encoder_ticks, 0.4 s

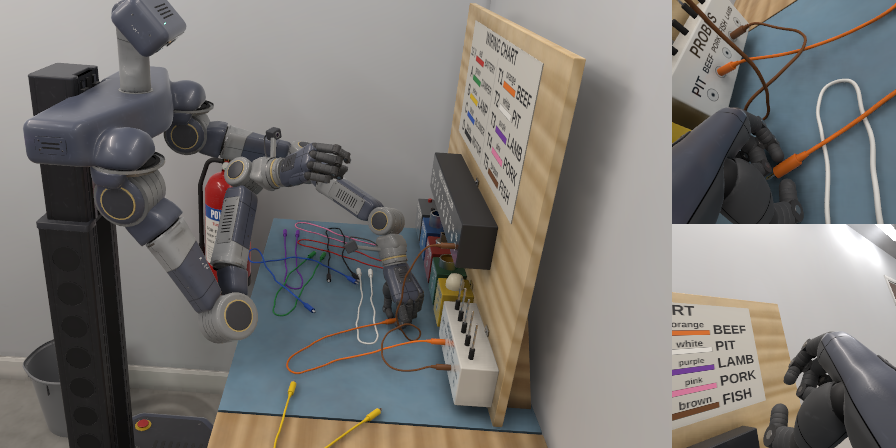R joints 6 41 -59 123 113 92 -93, 485 -103 382, 99 0 -15, 11 -67 73, 12, tips 18 28 107, 18 66 108, 6 43 75, -10 40 66, -22 39 60. L joints 6 75 -92 45 101 -45 -34, 615 -57 -4, 0 0 -100, -43 90 0, 10, tips 17 -29 106, 18 -64 107, 7 -43 74, -10 -40 66, -22 -40 59. Torso joints 559. Base. Camera 469 -1267 786, 0 91 -41, 100 3 7
2117,2514,1372,3445,3333,3093,992,12,18,28,107,18,66,108,6,43,75,-10,40,66,-22,39,60,2114,2902,1002,2561,3197,1532,1658,10,17,-29,106,18,-64,107,7,-43,74,-10,-40,66,-22,-40,59,559,0,0,2048

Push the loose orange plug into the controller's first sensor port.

2117,2514,1372,3445,3334,3092,992,11,18,28,107,18,66,108,6,43,75,-10,40,65,-21,39,60,2113,2901,1002,2560,3198,1532,1658,1,17,-34,106,19,-56,108,7,-43,74,-10,-41,65,-21,-39,59,559,0,0,2048
